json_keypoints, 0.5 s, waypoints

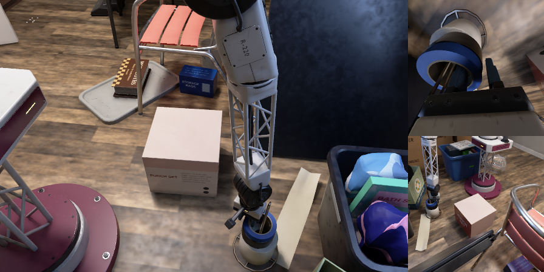R 755 137 187, 5 -2 -100, -89 45 -5, 38. Camera 665 -369 1125, -9 68 -73, 99 13 0
{"arm": {"points": [749.5, 139.7, 306.8, 781.2, 124.2, 188.5, 729.2, 150.1, 185.5]}}

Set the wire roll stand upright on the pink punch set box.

{"arm": {"points": [763.9, 133.0, 489.0, 792.0, 119.1, 369.5, 739.9, 145.0, 368.5]}}
